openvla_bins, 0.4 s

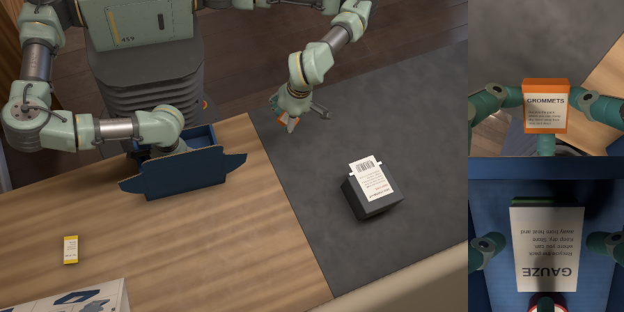R -172 25 1227, -7 39 92, 26 -88 39, 79, tips 0 -48 147, 42 24 147, -40 23 146. L 146 -103 1222, -6 39 92, -9 91 -40, 41, tips 0 29 146, 25 -14 146, -24 -14 145. Base. Camera 2024, 6 -39 -92

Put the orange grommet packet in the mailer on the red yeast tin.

129 121 112 128 128 128 144 128 128 128 128 128 128 128 128 128 84 143 117 131 111 90 47 128 128 128 128 128 128 128 128 128 128 128 128
